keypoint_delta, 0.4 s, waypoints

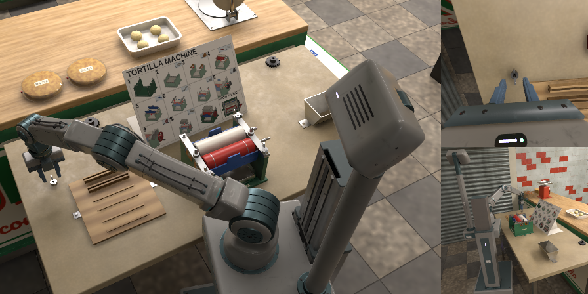R -498 1231 902, 0 100 -1, 87 1 49, 36. Base. Camera 2103, 3 76 65, 100 -4 0

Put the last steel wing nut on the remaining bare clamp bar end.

R498538505 B500500500
